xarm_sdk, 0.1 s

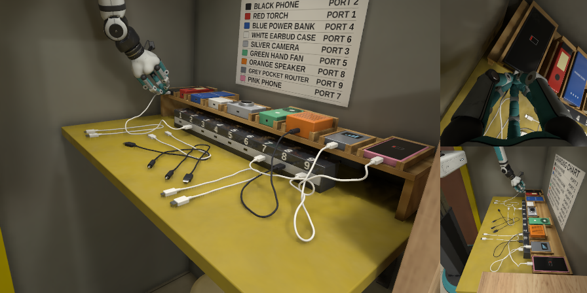R 575 374 118, 63 1 -78, -26 -94 -22, 7, tips 0 -12 146, 7 -3 144, 5 9 145, -6 11 146, -12 -3 146. Base. Camera 28 -582 300, 62 71 -34, 77 -64 5
arm.set_servo_cartesian([575.2, 374.0, 117.8, -164.0, -36.0, -24.9])
arm.set_gripper_position(39)
arm.move_thumb(0.0, -11.9, 145.6)
arm.move_index(7.4, -2.8, 144.1)
arm.move_middle(5.5, 8.6, 145.4)
arm.move_ring(-6.2, 11.2, 145.8)
arm.move_little(-11.6, -3.1, 146.0)
base.move(0.0, 0.0, 0.0)

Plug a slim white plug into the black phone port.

arm.set_servo_cartesian([575.0, 374.9, 116.6, -163.6, -36.5, -25.2])
arm.set_gripper_position(0)
arm.move_thumb(0.0, -8.9, 144.6)
arm.move_index(5.4, -1.8, 143.1)
arm.move_middle(3.5, 4.6, 143.4)
arm.move_ring(-4.2, 5.2, 142.8)
arm.move_little(-4.6, -2.1, 143.0)
base.move(0.3, 0.0, 0.0)
